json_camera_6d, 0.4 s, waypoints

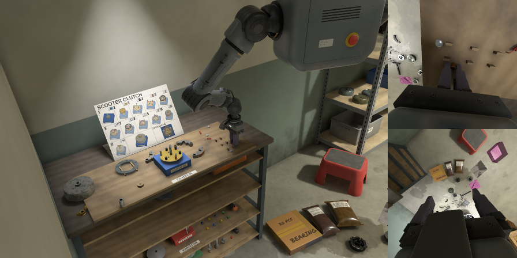R 850 -415 1664, 7 86 50, 98 -16 15, 94. L 210 69 1579, 7 86 50, -54 -39 75, 13. Base. Camera 899, -7 -86 -50
{"right": {"position": [0.850, -0.415, 1.664], "rotation": [-0.210, -0.481, 0.851, 0.975, -0.164, 0.147], "gripper": 0.094}, "left": {"position": [0.210, 0.069, 1.579], "rotation": [-0.840, 0.323, -0.437, -0.539, -0.391, 0.746], "gripper": 0.013}, "base": [0.000, 0.000, 0.000]}

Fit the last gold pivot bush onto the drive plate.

{"right": {"position": [0.850, -0.415, 1.664], "rotation": [-0.210, -0.481, 0.851, 0.975, -0.164, 0.147], "gripper": 0.094}, "left": {"position": [0.210, 0.061, 1.575], "rotation": [-0.840, 0.323, -0.437, -0.539, -0.392, 0.746], "gripper": 0.000}, "base": [0.000, 0.000, 0.000]}
